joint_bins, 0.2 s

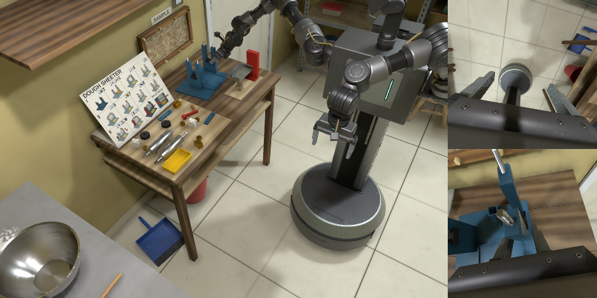R joints 65 133 -108 99 -26 -20 -42, 12 -868 100, 8 -64 -77, -99 -12 0, 37. L joints 142 -9 -136 83 -38 57 -172, 528 6 328, 0 0 -100, 0 -100 0, 110. Torso joints 688. Base. Camera 1380 197 1213, -54 -41 -73, -56 83 -5

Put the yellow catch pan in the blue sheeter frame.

109 144 150 153 109 138 144 85 128 128 128 127 128 128 128 255 128 128 128 128
